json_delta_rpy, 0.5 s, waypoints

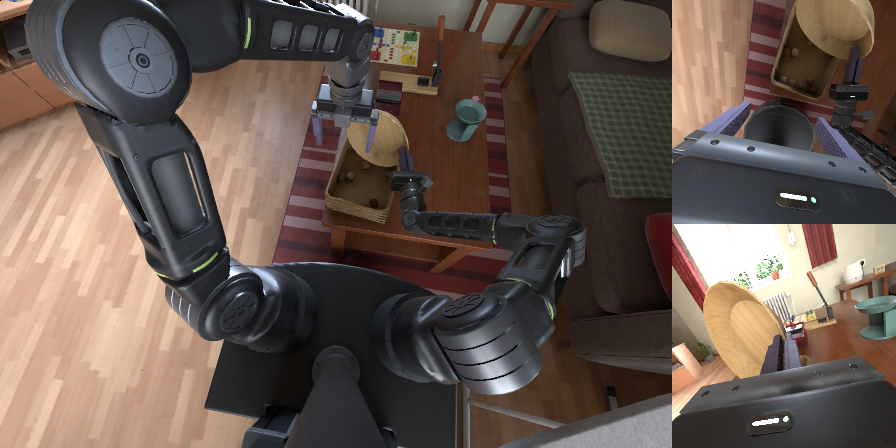R 623 -115 666, 98 20 -3, 20 -97 -12, 5. L 454 66 878, 0 0 -100, 0 -100 0, 110. Camera 2 9 1439, 39 6 -92, 17 -99 0

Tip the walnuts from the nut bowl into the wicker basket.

{"right": {"position": {"x": 0.2, "y": -0.1, "z": 0.6}, "rotation": {"roll": 0.4, "pitch": -0.3, "yaw": 0.0}, "grip": 0.00}, "left": {"position": {"x": 0.0, "y": -0.1, "z": 0.1}, "rotation": {"roll": 0.0, "pitch": 0.1, "yaw": 0.0}}}
